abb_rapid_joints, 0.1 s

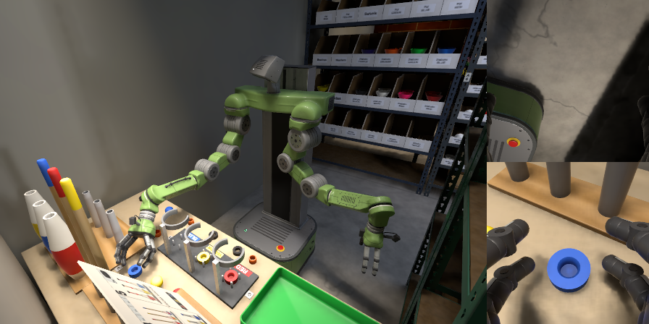R joints -2 34 36 31 48 -57 67, 839 -65 660, 75 44 -50, 50 -86 0, 61, tips 18 -39 146, 18 39 147, -18 39 147, -18 -39 147. L joints 74 -28 82 54 129 137 -106, 187 561 513, 0 0 -100, 94 33 0, 126, tips 18 74 147, 18 -74 147, -18 -74 147, -18 74 147. Torso joints 343. Base. Camera 1044 641 1341, -68 -57 -45, -63 78 -5
T_ROB_R: MoveAbsJ [-2.2,33.5,36.4,30.7,48.1,-56.6,67.2], vmax, fine, tool0;
T_ROB_R: g_MoveTo 61.4;
T_ROB_R: Set_thumb [18.4,-38.9,146.5];
T_ROB_R: Set_index [18.4,38.5,146.7];
T_ROB_R: Set_middle [-18.4,38.9,146.6];
T_ROB_R: Set_ring [-18.4,-38.8,146.6];
T_ROB_L: MoveAbsJ [74.0,-28.4,81.8,53.7,128.7,136.8,-106.4], vmax, fine, tool0;
T_ROB_L: g_MoveTo 126.1;
T_ROB_L: Set_thumb [18.4,74.0,146.6];
T_ROB_L: Set_index [18.4,-74.1,146.5];
T_ROB_L: Set_middle [-18.4,-74.1,146.5];
T_ROB_L: Set_ring [-18.4,74.1,146.5];
Set_torso [342.8];
Set_base [0.0,0.0,0.0];

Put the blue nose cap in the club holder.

T_ROB_R: MoveAbsJ [-2.1,32.4,36.3,31.4,48.4,-55.5,66.5], vmax, fine, tool0;
T_ROB_R: g_MoveTo 61.6;
T_ROB_R: Set_thumb [18.4,-38.7,146.5];
T_ROB_R: Set_index [18.4,38.8,146.8];
T_ROB_R: Set_middle [-18.4,38.9,147.0];
T_ROB_R: Set_ring [-18.4,-38.6,147.1];
Set_base [0.2,0.0,0.0];
